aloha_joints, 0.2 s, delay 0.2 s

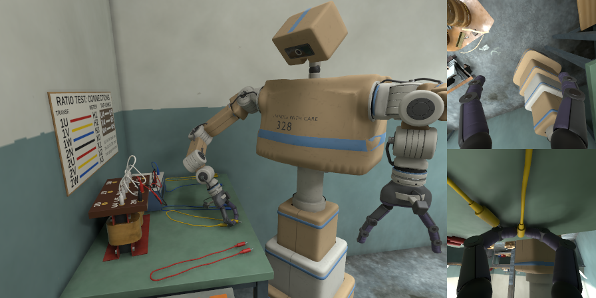R joints 31 51 -63 103 -66 -5 -81, 206 -209 1, -24 50 -84, -90 -43 0, 11, tips 0 -15 130, 0 13 130. L joints 101 61 -102 142 -84 0 -71, 251 331 182, 0 0 -100, 47 -88 0, 126, tips 0 75 146, 0 -74 147. Torso joints 534. Base. Camera 880 400 531, -69 -69 -23, -70 71 -3
[1.760, 1.057, -1.789, 2.471, -1.464, 0.005, -1.245, 1.00, 0.000, 0.075, 0.146, 0.000, -0.074, 0.147, 0.548, 0.886, -1.106, 1.795, -1.154, -0.087, -1.413, 0.09, 0.000, -0.015, 0.130, 0.000, 0.013, 0.130, 0.534, 0.000, 0.000, 0.000]

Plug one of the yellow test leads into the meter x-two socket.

[1.760, 1.057, -1.788, 2.471, -1.464, 0.005, -1.244, 1.00, 0.000, 0.075, 0.146, 0.000, -0.074, 0.147, 0.546, 0.884, -1.107, 1.793, -1.152, -0.089, -1.414, 0.00, 0.000, -0.004, 0.123, 0.000, -0.006, 0.119, 0.534, 0.000, 0.000, 0.000]
